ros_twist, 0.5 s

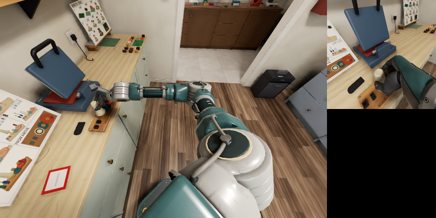R 626 -39 102, 19 67 -72, 97 -25 3, 19, tips 17 23 124, 15 70 125, 7 45 63, -10 43 56, -22 42 51. Base. Camera 109 -53 573, 45 -40 -80, -66 -75 0

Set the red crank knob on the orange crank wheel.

twist: {linear: {x: -0.023, y: -0.051, z: 0.066}, angular: {x: 0.02, y: -0.01, z: -0.15}}
gripper: {position: 0.020}
thumb: {thumb_x: -0.002, thumb_y: -0.001, thumb_z: 0.000}
index: {index_x: 0.000, index_y: 0.002, index_z: -0.002}
middle: {middle_x: 0.000, middle_y: -0.002, middle_z: 0.020}
ring: {ring_x: 0.001, ring_y: -0.006, ring_z: 0.013}
little: {little_x: -0.002, little_y: -0.002, little_z: 0.008}
cmd_vel: {linear: {x: 0.000, y: 0.000}, angular: {z: 0.000}}
